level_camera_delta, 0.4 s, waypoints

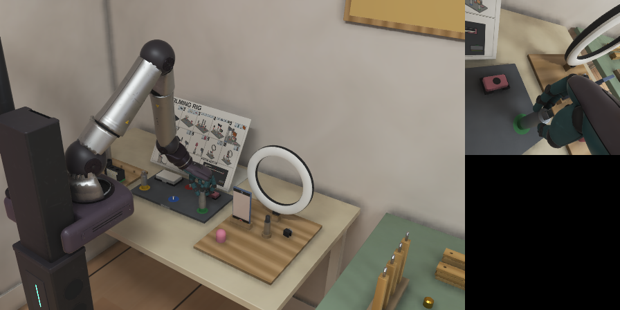R -92 946 1481, 0 100 0, 99 0 11, 13, tips 5 33 122, 25 57 124, 7 65 125, -10 41 57, -21 40 52. Base. Camera 1781, 1 47 88, 100 -2 0

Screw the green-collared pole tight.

R502499497499501500506t500496500i500504500m500503500r500500499l500500500 B500500500
